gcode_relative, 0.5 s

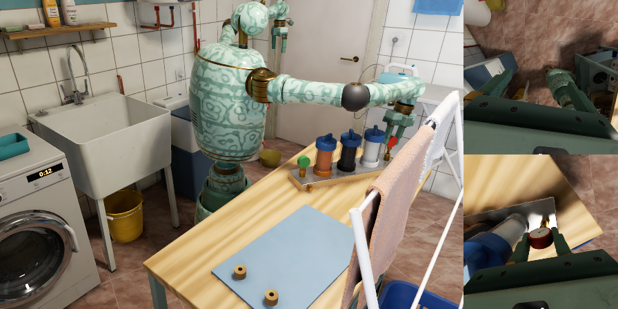R 524 -448 964, -17 0 -98, 98 -4 -17, 42. L 482 426 1168, 0 0 -100, 0 -100 0, 110. Base. Camera -469 -1319 1539, 31 82 -47, 93 -36 -1

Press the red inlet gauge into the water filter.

T1 G91 G1 X-0.1 Y0.5 Z-19.6 A-0.2 B0.0 C0.3 S34.0
